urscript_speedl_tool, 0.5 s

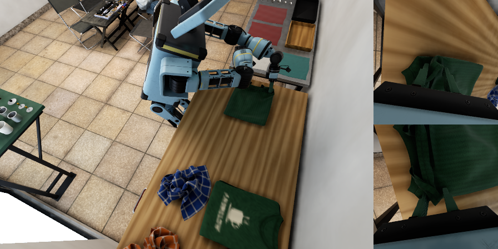R 328 1006 930, 13 92 -38, -36 -31 -88, 35. L 513 1001 844, 0 88 -48, -34 -45 -83, 35. Base. Camera 1852, -5 86 51, 100 5 0

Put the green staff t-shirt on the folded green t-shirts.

speedl(in_tool([0.006, -0.054, -0.021, 0.09, 0.00, 0.03]), a=5) # right
rq_move(158) # right
speedl(in_tool([0.007, -0.050, -0.026, 0.08, 0.00, 0.02]), a=5) # left
rq_move(168) # left
set_base([0.000, 0.000, 0.000])
